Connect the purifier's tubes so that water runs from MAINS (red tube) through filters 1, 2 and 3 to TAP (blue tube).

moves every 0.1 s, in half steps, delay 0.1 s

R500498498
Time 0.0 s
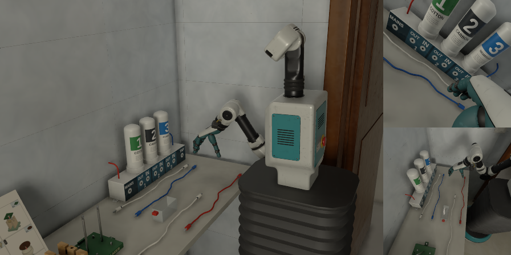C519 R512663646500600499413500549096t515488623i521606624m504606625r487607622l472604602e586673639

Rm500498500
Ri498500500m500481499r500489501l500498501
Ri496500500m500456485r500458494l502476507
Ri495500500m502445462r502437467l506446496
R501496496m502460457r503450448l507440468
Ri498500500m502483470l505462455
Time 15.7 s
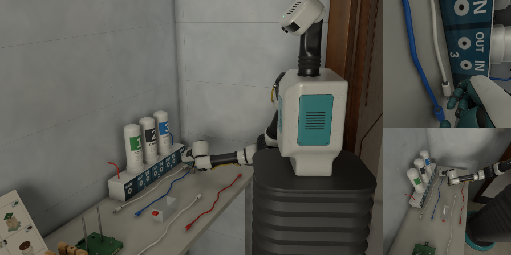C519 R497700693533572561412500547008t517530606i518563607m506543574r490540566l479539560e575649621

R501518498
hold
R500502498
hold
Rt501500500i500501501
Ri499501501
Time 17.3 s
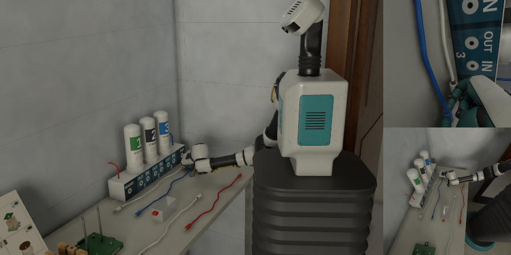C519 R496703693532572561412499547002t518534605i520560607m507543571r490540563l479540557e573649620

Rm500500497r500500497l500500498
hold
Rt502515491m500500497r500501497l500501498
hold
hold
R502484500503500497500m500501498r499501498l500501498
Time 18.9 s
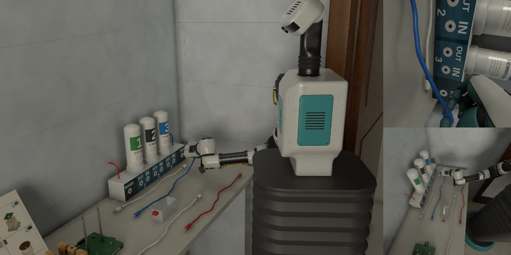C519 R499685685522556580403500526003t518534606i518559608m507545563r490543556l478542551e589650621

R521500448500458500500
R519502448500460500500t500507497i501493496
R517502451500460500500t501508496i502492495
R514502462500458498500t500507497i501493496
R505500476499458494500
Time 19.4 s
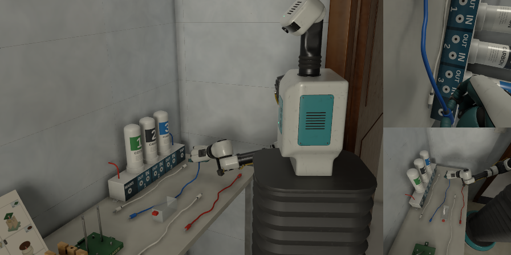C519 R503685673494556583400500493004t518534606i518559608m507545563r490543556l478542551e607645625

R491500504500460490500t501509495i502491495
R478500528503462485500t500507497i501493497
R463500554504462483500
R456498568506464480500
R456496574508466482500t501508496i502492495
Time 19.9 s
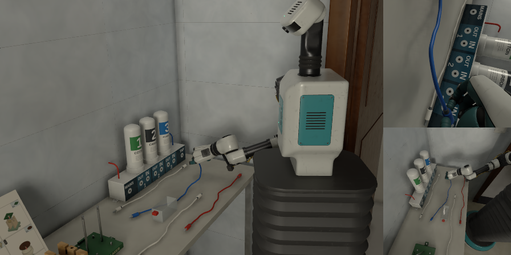C519 R500686675473557578408509462003t518534606i518559608m507545563r490543556l478542551e610636636

R461496571508468482500t501510495i502490494
R470496566510468481500t501512494i502488493
R480496562510466481500t501514493i502487492
R494498555512466481500t501515492i503485491
R505498548512464483500
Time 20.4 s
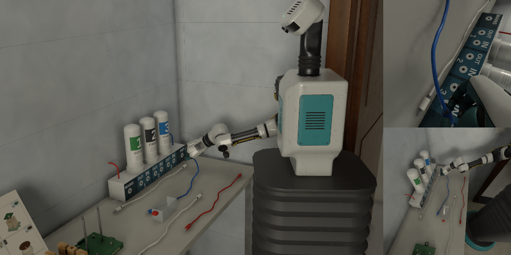C519 R491686692461556573424525440003t518534606i518559608m507545563r490543556l478542551e599629646

R514498544514466482500
R518498541515466484500
R515502538512470483500
R511508537510474481500t501510495i501490494
R500518529503484479500t501506497i500493496
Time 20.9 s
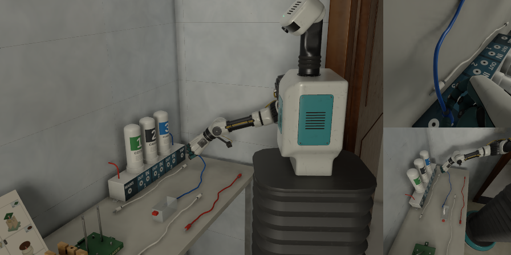C519 R493687703450555567446541426003t518534606i520559608m507545563r490543556l478542551e595620654

R492528518497496478500
R484530510492504481500
R481526508492508483500t500507497
R479518509495508487500t500509496i501491495
R481514506496506491500t501510495i502490494
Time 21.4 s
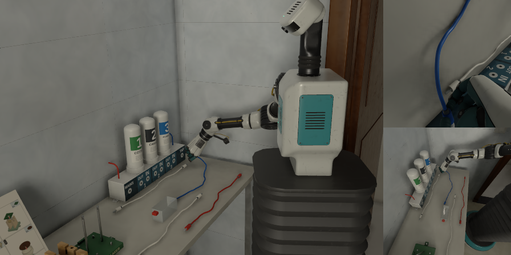C519 R492693709455563563457547423003t518534606i519559608m507545563r490543556l478542551e582626650

R486508503497504495500t500508496i501492495
R494502499t500507497i501493496
hold
hold
hold
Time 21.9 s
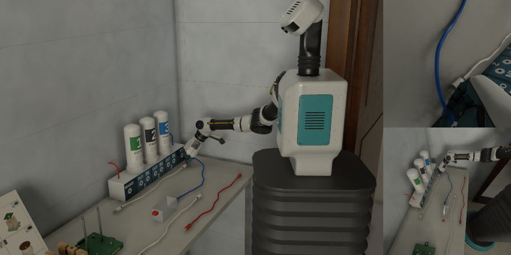C519 R489696710460567563456547423003t518534606i518559608m507545563r490543556l478542551e573628647

R501496498
hold
R500496498499498496500
R496494499499496494500
R492492502497496495500
R490494502
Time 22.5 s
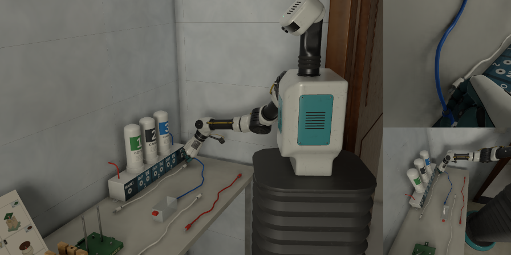C519 R489696710461568562458547422004t518534606i518559608m507545563r490543556l478542551e571628646

R490494502
R492496502
R494494501
R494494499
R496494499
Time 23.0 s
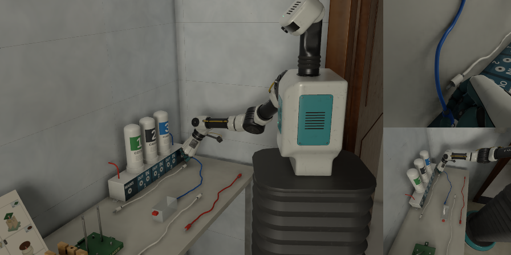C519 R486696712461569561459547421004t518534606i518559608m507545563r490543556l478542551e565627646

R496494499
Rt500508496i501492495
Rt501510496i502491495
Rt500511495i502489494
Rt501513494i503488493
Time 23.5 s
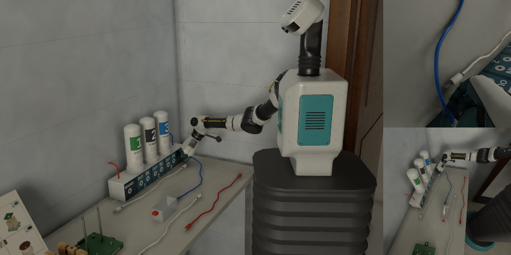C519 R485696712461569561459547421003t518534606i518559608m507545563r490543556l478542551e563626645

Rt501514493i503486492
Rt501518490i503483489
R496494499t501519489i502482488
R494492501
R490490502
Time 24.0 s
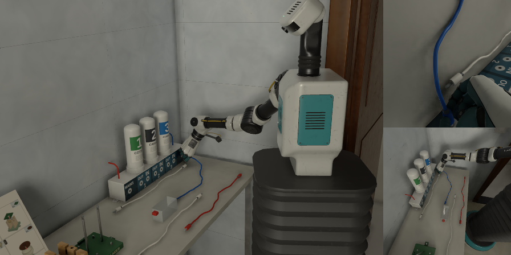C519 R485696712461569561459546421003t519534606i518559608m507545563r490543556l478542551e562626645

R489490505
R485490508
R488490509
hold
hold
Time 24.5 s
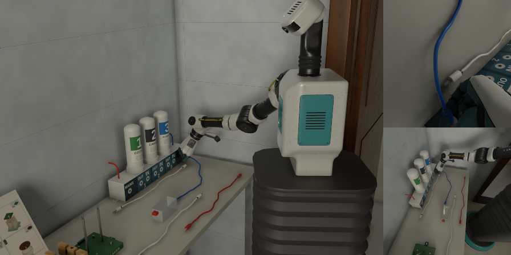C519 R484696712461569560460546421003t520534606i518559608m507545563r490543555l478542550e558625644

hold
R496492501t499513493i503487492
R498492499t500503499i501496499
R500492498t500498500i500501500
Rt500496501i499504500
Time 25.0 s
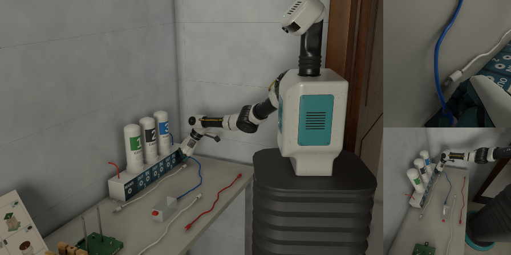C519 R484696713461569561460547421003t520534606i518559608m507545563r490543556l478542550e558625644

Rt500496500
R505494497
R521496491502504501500t500500499i500501500
R533498484502508501500
R533500482t499500500i500501500m500499504r500499502l500499501
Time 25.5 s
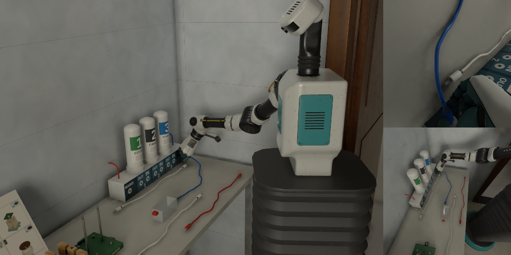C519 R485696712461568562458547422009t520530606i518563608m507545563r490543556l478542550e561626645

Rt498500501m500498507r500498506l501497503
Rt498499501m500498508r500499504l501497505
Rm500500506r500497504l501499506
Rm500501504r500498504l500500504
R501496496t499500500m500501503l500499502
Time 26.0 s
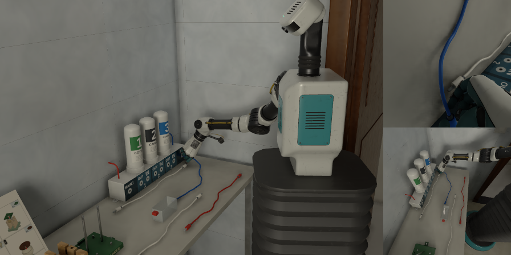C519 R488696711462568563457547423009t518530607i518564608m507543572r490540561l479539556e570628646

Rt499505500i500495500r500501504l500500503
hold
R501494498i501495500
Rt500502500i500496500
Ri500498500
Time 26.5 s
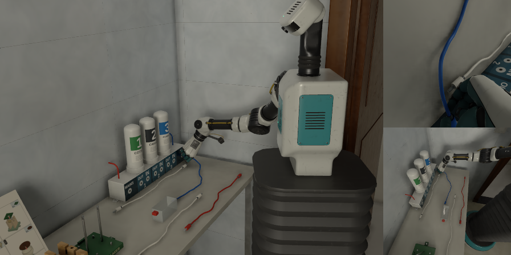C519 R488696711462568563457547423002t517535607i518559608m507544574r490540566l478539560e570628646

Rt500502500
Rt500499499i500497499
Rt501505496i502492496m500500498r500500498l501500498
Rt500501499i500497499m499500500r499500500l500500499
Rt501506497i501495497m500500498r500500498l500500498
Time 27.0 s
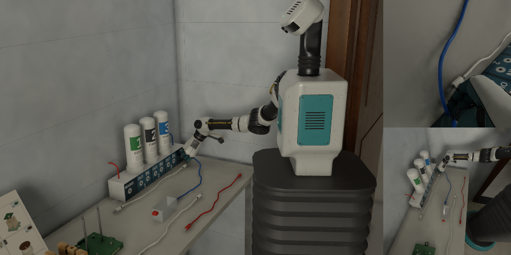C519 R488696711462568563457547423000t518536605i519555607m507544573r490540565l479540559e570628646

Rt501507497i501494497m500500497r500500497l500500497
hold
R500494498t500505498i501495498m500500497r500500497l501501498
Ri500496498m500500497r500500497l501501498
R498494499t500503499i500497499m500500497l501501498
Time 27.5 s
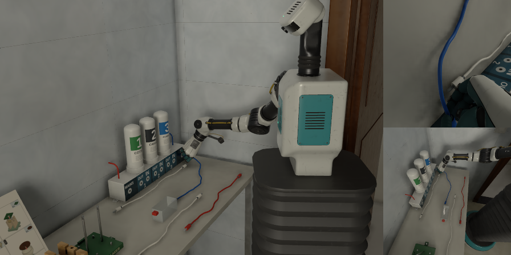C519 R488696711462568563457547423000t518537606i519555607m507544569r490540561l479540556e570628646

R494494501t500502499m500500497r500500497l500500498
R490492502i500498499r500501498
R487490505500500502500t500501500m499500500r500501500
R483488506m500500502r500501502l500500501
R481488506t500502500i501497499
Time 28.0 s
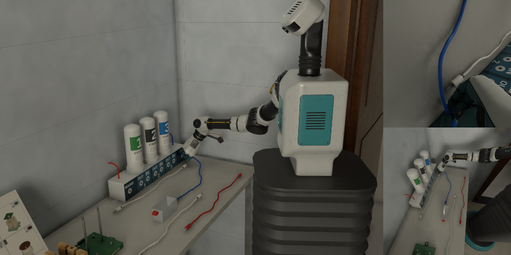C519 R488696711462568563457547423000t518537605i519556607m506544566r490541559l479540553e568628646

R478486509t500505499i501495499m501500500r499501500
R476484510t500507498i501493498m500501498r499501498l500501499
R476482512t500508497i501492497m500500497l500501498
R476484512m500500497r500501497
R476486512i501491497m500501498l500500498
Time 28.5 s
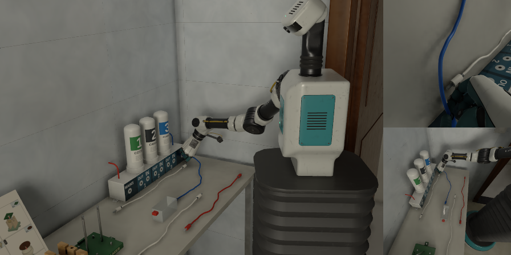C519 R487696712462569562457546422000t519537605i520556606m507544565r490542558l478541553e564627645

Rt500509497i501490497m500501498r500501498
Rt500509496i501490496
R478482509
hold
hold
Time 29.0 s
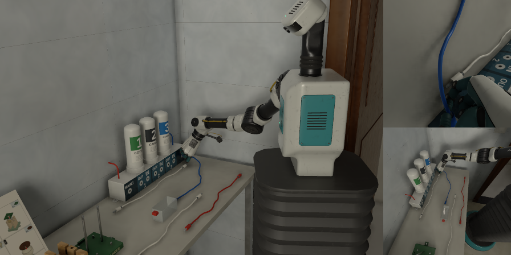C519 R486695712462569562457547423000t521539604i522555606m507545563r490543556l478541551e563627645

Rt498509497
hold
R486486503
R490490500
R497494497
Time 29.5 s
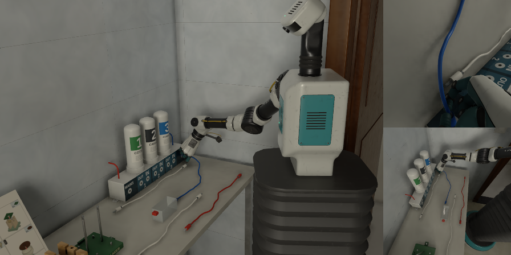C519 R486695712462568562457547423000t521539604i522556606m507545563r490543556l478541551e563627645

R501496494t498507497i498491496
R504498493i498492497
R506498492t499506498i499493497
R506494492t499504498i500494497
Rt499503499i500495498r500500499
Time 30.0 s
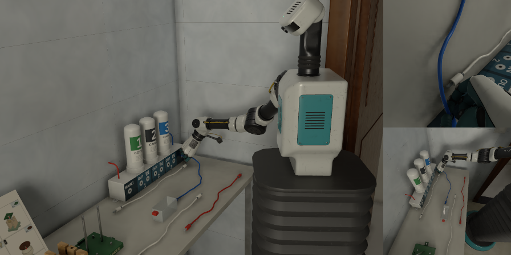C519 R486696712461567563456547423000t519538605i519556608m507545563r490543556l478541551e566628646

Rt499501500i500497499m500500501r500499500
Rm500499503r500499502l501500502
Rm500499504r500499503l501499502
Rl501499502
Rt500501499i500499498m500500502r500500502
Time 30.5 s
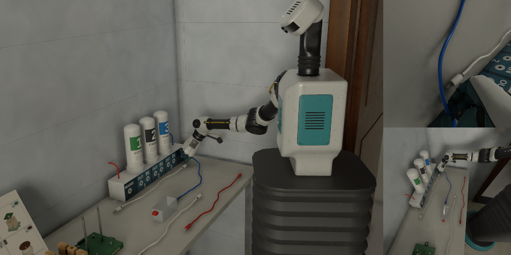C519 R487696711462568563456547423000t517537606i518556609m507544566r490542558l478541553e568628646

R501496498t500497500i500503499m500499503r500498503l500500503
Rt500494501i499507499m500498505r500498504l500499503
Rt500493501i499507500r500499503
R501486496t500496500m500499503r500500502l500500502
R503476495m499501503r500500502l500500502
R509460494r500500502
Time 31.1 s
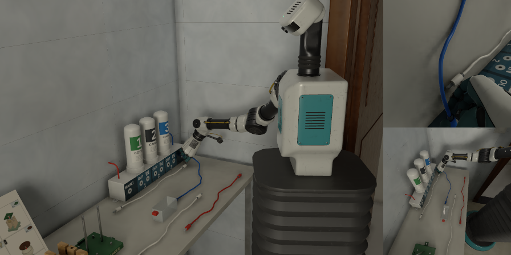C519 R487695711462568563456547423007t517530607i518564608m507542572r490540563l478539557e568628646

R515450492m500501501r500500502l501500502
R518446490m500501501
R518448490r500500501l501500501
R514462489
hold
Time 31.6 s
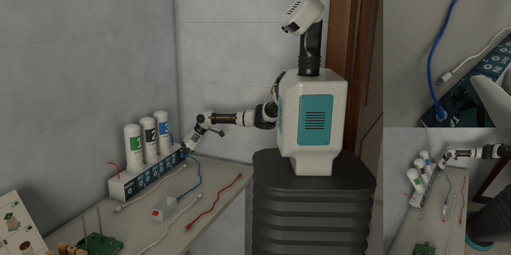C519 R489686710462568563456547423009t517530606i517564608m506543574r490540566l479540559e578624651

hold
hold
hold
hold
hold
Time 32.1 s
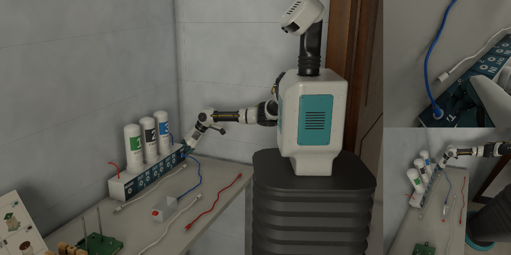C519 R490684709462568563456547423009t517530606i517564608m506543574r490540566l479539559e580622652

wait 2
R501494494498506500500t500496500i500503500
R500494490495512503500
R500494484492526508500
R501496479489536513500
R502496473487546515500
R500496471486550518500
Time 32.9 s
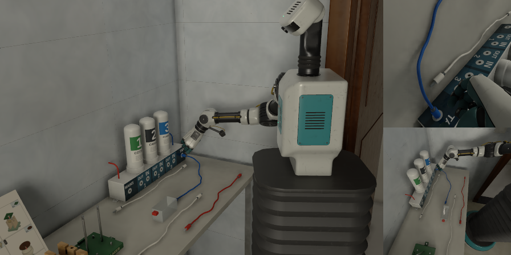C519 R490683707468569564444541428014t517527606i518567608m506544574r490540566l479539559e583623652

R497498470486552520500
R495498470487552524500
R492500473491552525500
R488502476493552524500
R485504479495552524500
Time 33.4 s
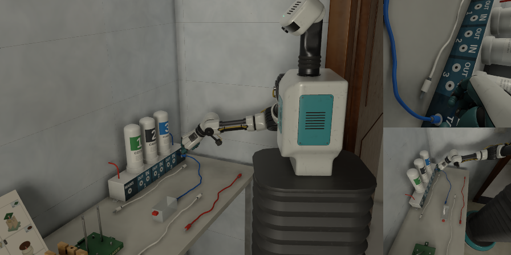C519 R490684701483572567414523454014t517526606i517567608m506544574r490540566l479539559e589628649

R483504479495552524500
R483506479497550523500
R483508481501546522500
R485516489502534516500
R488524494502520510500
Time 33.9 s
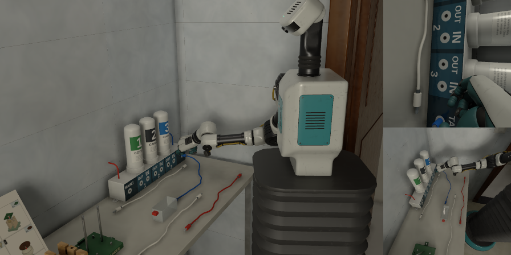C519 R487686697497573569400504492014t517526606i517567608m506544574r490540566l479539559e585640637

R492518500
hold
hold
hold
hold
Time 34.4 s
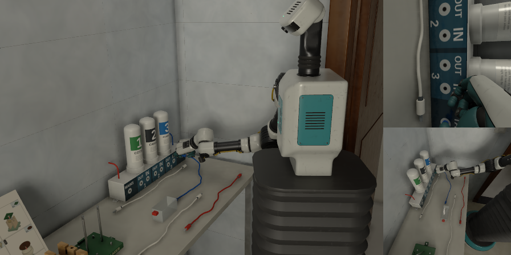C519 R485689697500572569400500501014t517526606i517567608m506544574r490540566l479539559e581643632

hold
hold
R502496500
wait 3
R498514499500498500500
R496532501500496500500
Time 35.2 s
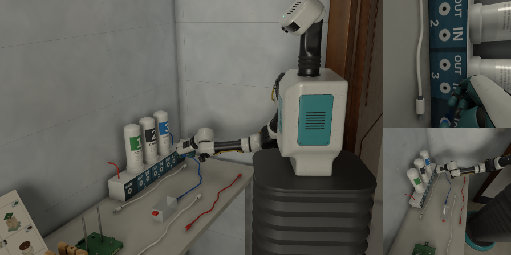C519 R485689697500572569400500501014t517526606i518567608m506544574r490540566l479539559e581643632

R496546501500496500500
R496544501502496500500
R498540499
R500534498500498500500
R500524498
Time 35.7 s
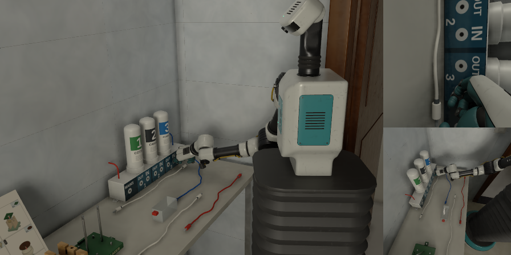C519 R484699698499572570400500498014t517526606i518567608m506544574r490540566l479539559e577645629

R501518498
R501508498
hold
hold
R498498499t500505500i500495500
hold
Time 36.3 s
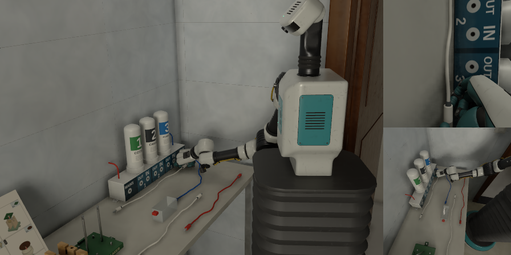C519 R484703698498572569400500498014t517526606i517567608m506544574r490540566l479539559e575646627

Ri500495500
R500498498i501494500
Rt500500499i500497498
Rt501506496i502492495m500500497r500500498l500500498
R501498498t502513493i503488492r500500497
